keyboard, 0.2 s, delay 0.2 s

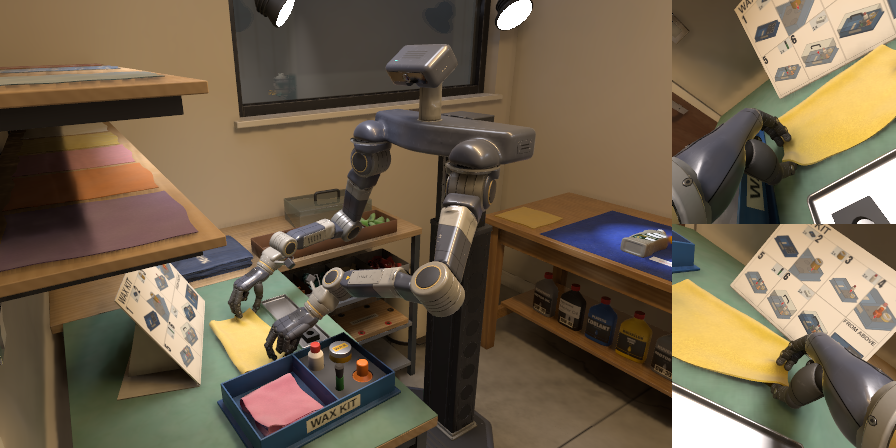R -293 749 1248, -13 96 -24, -82 -24 -52, 28, tips 15 25 124, 24 69 126, 6 69 125, -10 40 66, -21 39 60. L -163 749 1041, -25 97 -5, 85 24 46, 29, tips 15 -25 124, 24 -69 126, 6 -69 125, -10 -40 66, -22 -39 58. Base. Camera 1576, -1 35 94, 100 3 0

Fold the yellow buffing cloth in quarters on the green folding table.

R> x11 thumb 0 2 0 index 0 -4 0 middle 0 -2 0 L> x10 thumb 0 -2 0 index 0 3 0 middle 0 3 0
